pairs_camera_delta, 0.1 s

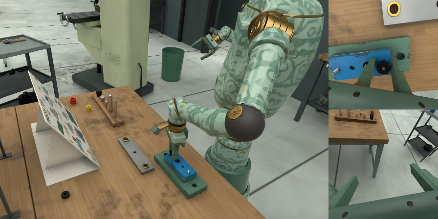R 214 -367 1517, -84 53 10, -42 -77 48, 110. L 34 171 936, -8 85 52, -22 -52 82, 34. Base. Camera 699, 8 -85 -52

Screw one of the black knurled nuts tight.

R: position x=+0 y=+0 z=+0 | L: position x=+0 y=+0 z=+0 rotation rx=+1.9 ry=-24.0 rz=-14.8 | base forward=+0 left=+0 turn_left=+0.0
